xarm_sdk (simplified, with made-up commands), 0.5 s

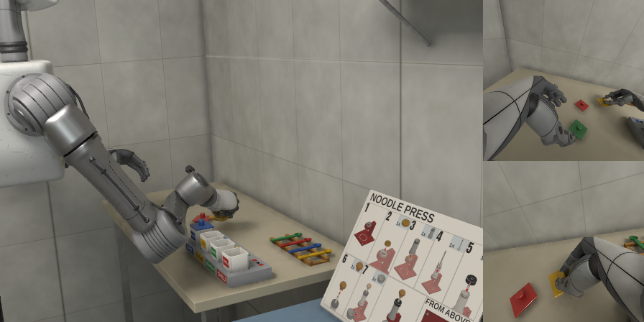R 616 151 58, 12 73 -67, 98 -19 -3, 3, tips 16 37 133, 17 65 134, 7 48 70, -11 45 62. L 406 366 160, 28 -65 -70, -92 -40 0, 63, tips 12 -11 134, 24 -91 136, 7 -90 135, -11 -91 131. Base. Camera -57 -1558 612, 39 89 -21, 91 -41 -6
right.set_servo_cartesian([615.7, 150.5, 57.9, -177.6, -47.7, 77.3])
right.set_gripper_position(27)
right.move_thumb(16.4, 37.0, 133.3)
right.move_index(16.9, 65.2, 134.5)
right.move_middle(7.3, 47.7, 70.4)
right.move_ring(-10.7, 44.8, 61.9)
left.set_servo_cartesian([406.3, 365.7, 160.3, -180.0, -45.4, -66.6])
left.set_gripper_position(519)
left.move_thumb(12.1, -10.9, 134.2)
left.move_index(24.5, -90.6, 135.7)
left.move_middle(6.6, -90.3, 135.2)
left.move_ring(-10.9, -91.4, 131.4)
base.move(0.0, 0.0, 0.0)

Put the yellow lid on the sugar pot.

right.set_servo_cartesian([585.1, 94.0, 139.3, -177.7, -47.5, 70.5])
right.set_gripper_position(0)
right.move_thumb(17.2, 49.8, 128.7)
right.move_index(18.9, 52.3, 129.9)
right.move_middle(7.3, 48.7, 67.4)
right.move_ring(-10.7, 47.1, 60.1)
left.set_servo_cartesian([406.0, 365.7, 160.3, -179.9, -45.4, -66.6])
left.move_thumb(11.9, -11.1, 134.2)
left.move_index(24.4, -90.5, 135.7)
left.move_middle(6.6, -90.1, 135.2)
left.move_ring(-10.9, -91.2, 131.5)
base.move(-0.1, 0.1, 0.0)
